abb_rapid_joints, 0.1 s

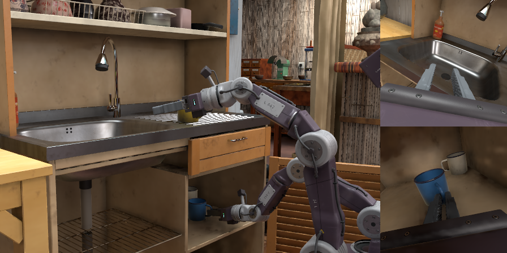R joints -11 55 93 -158 46 -9, 719 -132 40, 97 -9 -24, -10 -99 -4, 11. L joints 10 0 64 -21 42 -160, 530 339 525, 88 41 -24, 42 -91 0, 38. Torso joints 49. Camera -413 1211 651, 68 -72 -14, -73 -68 1
T_ROB_R: MoveAbsJ [-10.8,54.7,93.5,-158.4,46.0,-9.3], vmax, fine, tool0;
T_ROB_R: g_MoveTo 10.8;
T_ROB_L: MoveAbsJ [10.4,-0.3,64.1,-21.3,42.4,-160.3], vmax, fine, tool0;
T_ROB_L: g_MoveTo 37.6;
Set_torso [49.3];

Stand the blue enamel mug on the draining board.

T_ROB_R: MoveAbsJ [-13.6,55.0,93.1,-154.7,46.5,-12.6], vmax, fine, tool0;
T_ROB_L: MoveAbsJ [10.4,-0.3,64.1,-21.3,42.4,-160.4], vmax, fine, tool0;
